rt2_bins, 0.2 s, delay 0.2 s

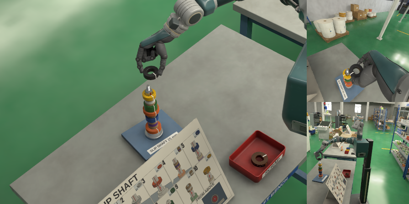R 567 -3 287, -12 49 -87, 97 23 0, 29, tips 15 16 124, 15 74 125, 7 45 63, -10 42 56, -22 42 51. Base. Camera -86 976 1396, 38 -57 -73, -87 -48 -8

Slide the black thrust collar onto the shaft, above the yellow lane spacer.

0 126 133 112 128 128 127 219 128 128 128 128 128 128 128 128 128 128 128 128 128 128 128 128 128 128
